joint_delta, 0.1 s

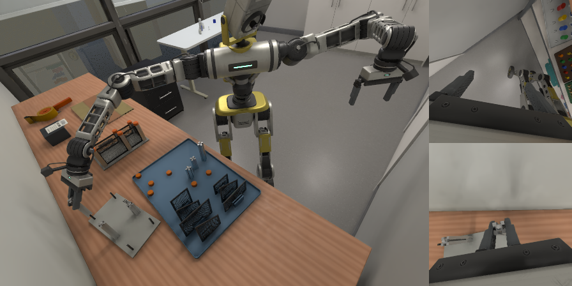R joints 103 68 -123 57 -92 38 28, 552 -658 959, 54 -35 -77, -54 -84 0, 20. L joints 39 102 -24 116 106 -100 21, 301 431 1069, 0 0 -100, 0 -100 0, 110. Torso joints 416. Base. Camera 923 -84 1551, -71 -8 -70, 2 99 -13

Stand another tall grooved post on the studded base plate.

R486496501493507490498480 L499498502500499498501500 B500500500
